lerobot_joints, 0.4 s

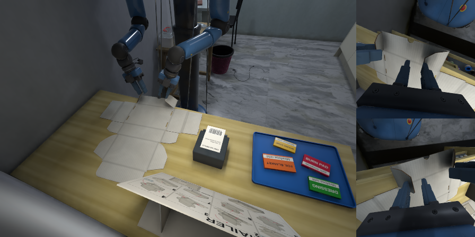R joints -18 -11 105 19 -84 7, 368 -47 72, 7 37 -93, -18 92 35, 30. L joints -18 -20 113 14 -75 28, 344 76 71, 21 -32 -93, -17 92 -35, 30. Torso joints 830. Base. Camera 897 492 635, -57 -35 -75, -45 89 -7
{"right_j1.pos": -17.6, "right_j2.pos": -11.1, "right_j3.pos": 105.5, "right_j4.pos": 19.5, "right_j5.pos": -83.7, "right_j6.pos": 7.4, "right_grip.pos": 32, "left_j1.pos": -17.5, "left_j2.pos": -20.2, "left_j3.pos": 112.6, "left_j4.pos": 14.3, "left_j5.pos": -75.2, "left_j6.pos": 28.1, "left_grip.pos": 31, "t1.pos": 830.4, "forward.pos": 0.0, "left.pos": 0.0, "turn_left.pos": 0.0}

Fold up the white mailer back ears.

{"right_j1.pos": -14.5, "right_j2.pos": 1.8, "right_j3.pos": 97.1, "right_j4.pos": 9.1, "right_j5.pos": -90.8, "right_j6.pos": 4.8, "right_grip.pos": 32, "left_j1.pos": -8.3, "left_j2.pos": -8.6, "left_j3.pos": 108.1, "left_j4.pos": 6.3, "left_j5.pos": -89.2, "left_j6.pos": 20.3, "left_grip.pos": 31, "t1.pos": 830.5, "forward.pos": 0.1, "left.pos": 0.0, "turn_left.pos": 0.0}
